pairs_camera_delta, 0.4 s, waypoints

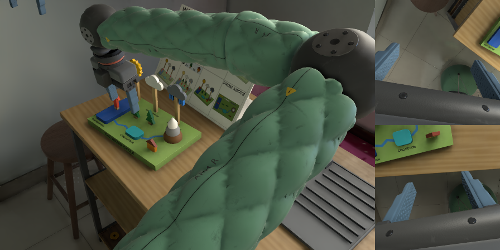R -157 -59 922, 10 70 70, 74 42 -53, 70. L -488 -361 1140, -1 78 63, 88 30 -36, 110. Camera 776, 0 -78 -63

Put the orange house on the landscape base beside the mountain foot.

R: position x=-14 y=+16 z=-6 rotation rx=-0.2 ry=+0.0 rz=+0.1 | L: position x=+1 y=+0 z=+1 rotation rx=-0.1 ry=+0.1 rz=+0.0
